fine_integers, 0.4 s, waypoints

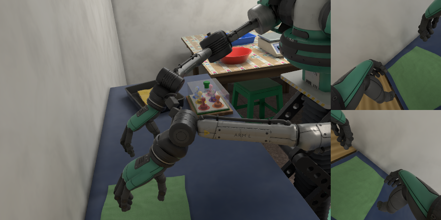R 608 109 142, 1 4 -100, 100 8 1, 58, tips 15 11 124, 21 83 125, 4 83 125, -12 84 122, -28 86 109. L 615 311 146, 1 -5 -100, -99 16 -2, 58, tips 15 -10 124, 21 -83 125, 4 -83 125, -13 -83 121, -27 -86 110. Base. Camera 572 813 608, -5 -90 -44, -99 12 -11
60788,10929,14152,-21181,-22926,-541,5762,1515,1050,12396,2105,8277,12536,435,8348,12477,-1246,8379,12170,-2759,8594,10910,61501,31086,14557,20192,-23729,699,5803,1504,-1005,12419,2114,-8301,12547,432,-8315,12507,-1275,-8328,12141,-2727,-8584,10967,0,0,0

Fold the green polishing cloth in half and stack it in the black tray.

60938,10817,10331,-21189,-22926,-467,5747,1522,1059,12398,2101,8294,12537,439,8353,12473,-1239,8349,12166,-2759,8589,10912,61577,31096,10913,20176,-23722,673,5816,1509,-996,12419,2111,-8320,12547,435,-8321,12503,-1273,-8346,12142,-2734,-8502,10966,12,-8,-1
